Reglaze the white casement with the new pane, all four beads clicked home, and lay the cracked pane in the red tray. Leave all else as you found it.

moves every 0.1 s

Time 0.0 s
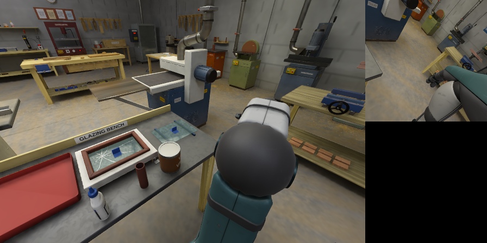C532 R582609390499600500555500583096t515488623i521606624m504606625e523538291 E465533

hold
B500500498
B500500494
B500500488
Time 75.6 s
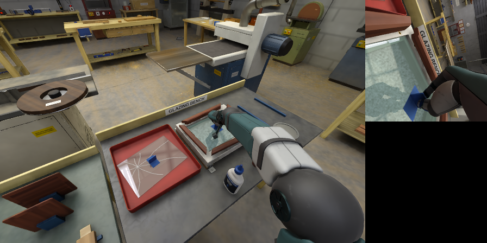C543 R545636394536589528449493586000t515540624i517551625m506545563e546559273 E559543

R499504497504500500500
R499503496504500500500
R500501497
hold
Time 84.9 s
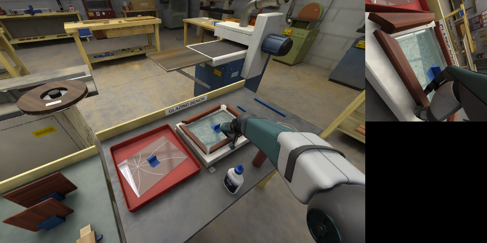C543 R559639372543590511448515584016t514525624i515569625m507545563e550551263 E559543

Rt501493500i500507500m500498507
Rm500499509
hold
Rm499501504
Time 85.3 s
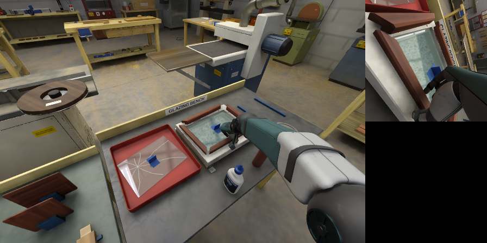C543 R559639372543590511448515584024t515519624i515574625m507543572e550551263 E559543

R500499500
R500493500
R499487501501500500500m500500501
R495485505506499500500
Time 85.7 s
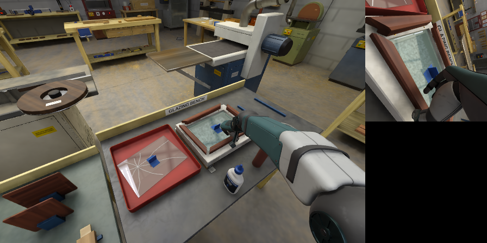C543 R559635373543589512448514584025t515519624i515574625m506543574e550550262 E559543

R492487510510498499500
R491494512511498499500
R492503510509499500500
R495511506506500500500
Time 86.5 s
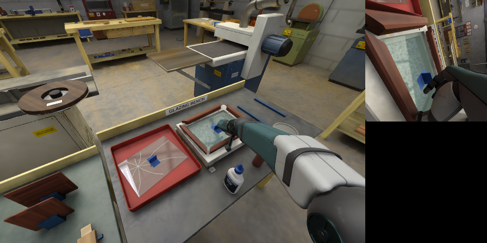C543 R556636378544586527446501584023t507521623i515574625m506543574e549550263 E559543

R498511502t510499502
R496500502t513498502
R495489501500500501500t515499502
R495483500t515499501
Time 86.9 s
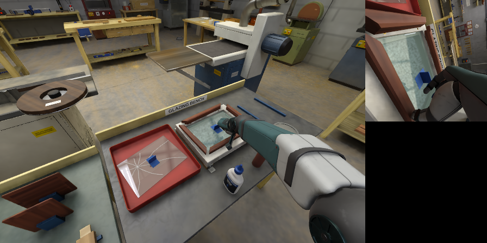C543 R556634378544586526446502584025t515519625i515574625m506543574e549550261 E559543

R496482499t507500500
R498489499t497501499
Rt494501499
hold
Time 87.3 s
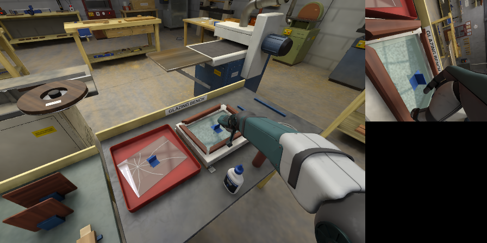C543 R555629378543586527446501584024t518520624i515574625m506543574e549548260 E559543

Rt497500500
R500500501
R497500506
R493500512500500501500
R486500523501499502500
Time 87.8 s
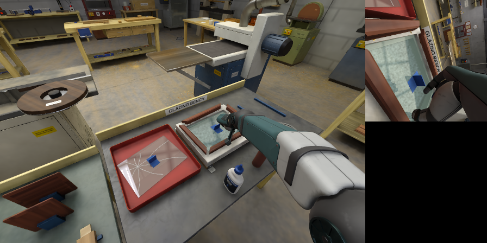C543 R554629380543586527446501584024t515519624i515574625m506543574e548550262 E559543

R479499533502499502500
R475500541502499503500
R473500544503499503500
R471499546503499503500
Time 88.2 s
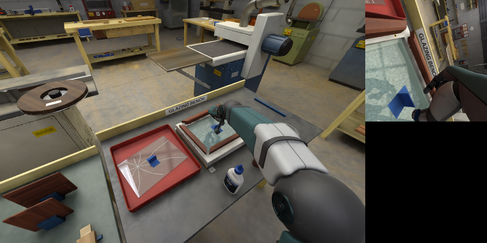C543 R544629397539587529444497583024t515519624i515574625m506543574e545560274 E559543

R470499546503499503500
R472499544503499503500
R476499539503499503500
R482499528
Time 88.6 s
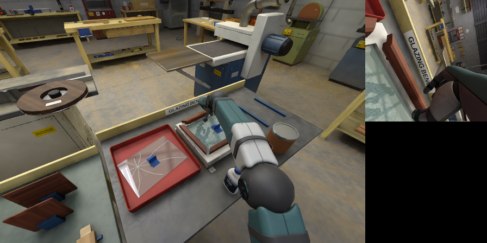C543 R533628415535588532444492582024t515519624i515574625m506543574e541580288 E559543

R488500517502500502500
R495499508
hold
hold
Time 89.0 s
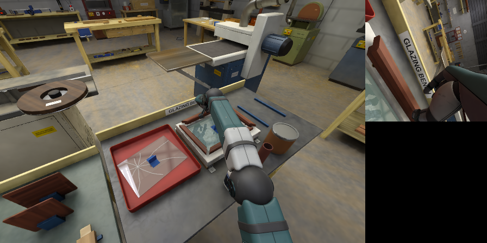C543 R530629420533588533444490582024t515519624i515574625m506543574e540589292 E559543

hold
R500503500t500502500i500498500
R500508500t501507499i501493499m500500499
R500512500t500503500i500497500m500501500
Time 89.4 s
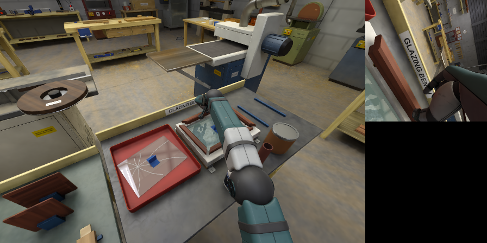C543 R530630420533588534444490582021t515522624i516572625m506543574e540589292 E559543

R500514500t500508499i500493499m500500498
R500513500t500501500i500499500m500500501
R500511499t500497500i500502500
R500505499t500496501
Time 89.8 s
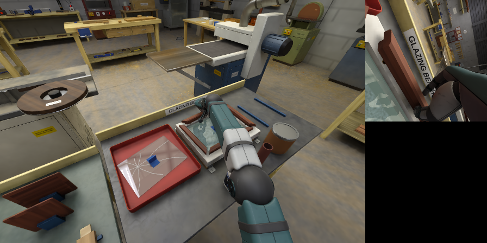C543 R530636420533588534444490582016t515525624i516569625m506543574e540589292 E559543

hold
R500500500
Rt500506500i500497501
hold
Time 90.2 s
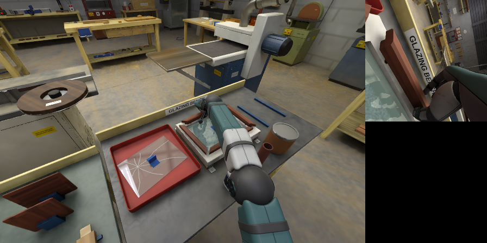C543 R529636420533588534444490582018t515524625i516571625m506544574e540589292 E559543

Rt500506500i500496500
Rt500505500i500494500
Rt500505500i500494500
Rt500501500i500499500
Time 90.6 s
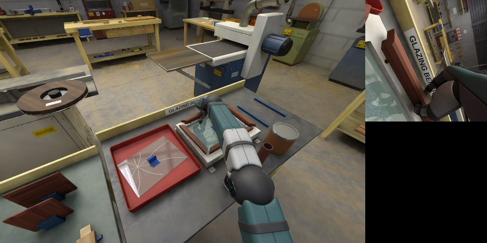C543 R529636420533588534444490582010t515529625i516567626m506544574e540589292 E559543

Rt500506498i500494498m500500499
Rt501512496i501488496m500500497
Rt501516495i502484495
R501497500i502486495m500500497
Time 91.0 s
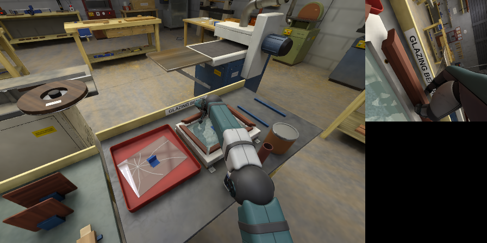C543 R529636420533588534444490582009t515531624i515565625m506544572e540589292 E559543

R501495500t501516495i502485495m500500497
Rm500500497
Ri502486496m500500497
hold
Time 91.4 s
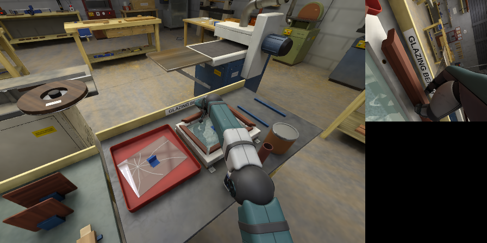C543 R530635420533588534444490582008t515531624i515564625m506544568e540589292 E559543

Rm500500497
R500499499501500500500
R501499496503501501500m500500497
R503500492504502502500
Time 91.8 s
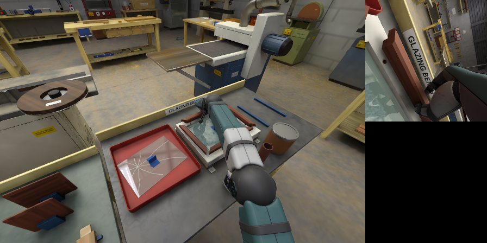C543 R530635419533588535444488582008t515531624i515565625m506544565e540586291 E559543

R506500488504502502500
R507501487502502501500m500501498
R507502489
R505503492499500500500
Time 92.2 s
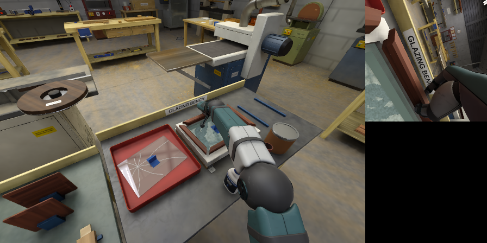C543 R532635415532587538447484583009t515531624i515565625m506545563e541576286 E559543

R502503496
R500503500
R499503502500500500500
R499504502
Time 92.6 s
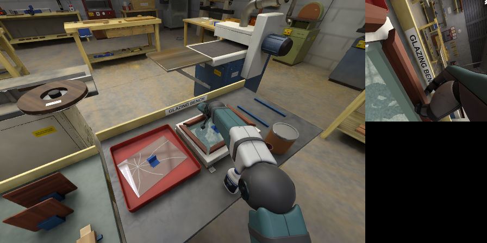C543 R533637414532587537447484583009t515531624i515565625m506545562e541576286 E559543

R500503500
R500503499
hold
R500500500
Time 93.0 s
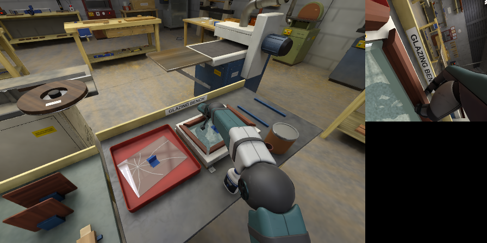C543 R533638414532587537447484583009t515531624i515564625m506545562e541576286 E559543

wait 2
Rt500508498i501493498
Rt500499500i500499500
Rt500498500i500502500
Rt500496500i500504500
Rt500490500i500510500m500500502
Ri500508500m500499507
